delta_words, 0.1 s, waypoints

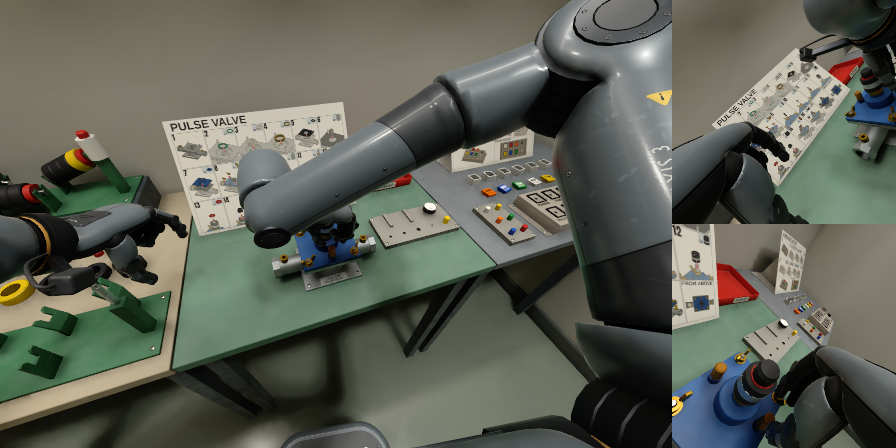R -9 387 344, 3 100 0, 88 -3 48, 28, tips 17 25 123, 26 69 125, 6 69 124, -13 40 66. L -290 317 249, 3 98 19, -10 20 -98, 46, tips 17 -4 124, 27 -89 125, 6 -44 75, -13 -40 66. Base. Head -8 45. Camera 536, 0 71 71, 100 0 0

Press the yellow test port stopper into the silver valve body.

R right 63 down 3 away 34 ccw 7 open 2t500499500i500502500m500501500r500500499 L right 0 tipaway 0 open 1t500500500i500500500m500500500r500500500 B500500500 E496500
